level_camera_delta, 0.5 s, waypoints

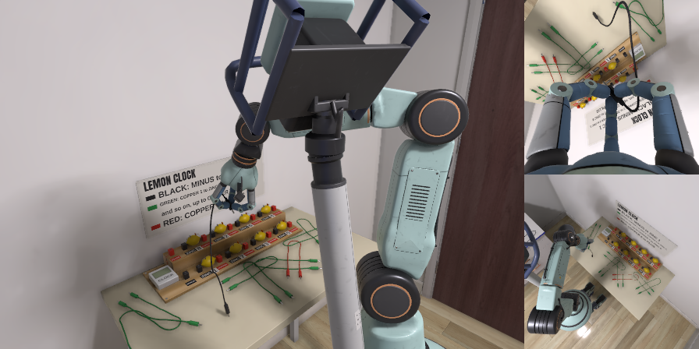R -98 347 731, -30 91 29, -84 -40 38, 8, tips 0 -11 131, 11 6 132, -11 6 132. Base. Camera 697, -1 34 94, 100 4 0

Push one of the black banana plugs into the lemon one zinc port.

R448610567539525516492t500500501i484497488m515496488 B500500500
